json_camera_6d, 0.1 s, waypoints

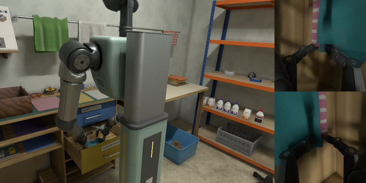R -324 384 1530, -58 67 46, -51 -74 44, 21, tips 0 -20 145, 23 103 129, 0 18 147, -23 99 133. L -419 406 1440, -8 54 83, 52 74 -43, 21, tips 0 20 145, 23 -100 132, 0 -18 147, -23 -102 130. Base. Camera 1286, 6 -96 -29
{"right": {"position": [-0.324, 0.384, 1.530], "rotation": [-0.635, -0.017, -0.772, -0.512, -0.739, 0.438], "gripper": 0.021, "thumb": [0.000, -0.020, 0.145], "index": [0.023, 0.103, 0.129], "middle": [0.000, 0.018, 0.147], "ring": [-0.023, 0.099, 0.133]}, "left": {"position": [-0.419, 0.406, 1.440], "rotation": [0.852, -0.396, 0.343, 0.517, 0.740, -0.430], "gripper": 0.021, "thumb": [0.000, 0.020, 0.145], "index": [0.023, -0.100, 0.132], "middle": [0.000, -0.018, 0.147], "ring": [-0.023, -0.102, 0.130]}, "base": [0.000, 0.000, 0.000]}

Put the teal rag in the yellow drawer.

{"right": {"position": [-0.324, 0.382, 1.529], "rotation": [-0.633, -0.015, -0.774, -0.505, -0.750, 0.427], "gripper": 0.024, "thumb": [0.000, -0.021, 0.145], "index": [0.023, 0.102, 0.129], "middle": [0.000, 0.019, 0.147], "ring": [-0.023, 0.106, 0.127]}, "left": {"position": [-0.419, 0.404, 1.440], "rotation": [0.855, -0.390, 0.341, 0.510, 0.750, -0.420], "gripper": 0.024, "thumb": [0.000, 0.021, 0.145], "index": [0.023, -0.103, 0.128], "middle": [0.000, -0.019, 0.147], "ring": [-0.023, -0.102, 0.129]}, "base": [0.000, 0.000, 0.000]}
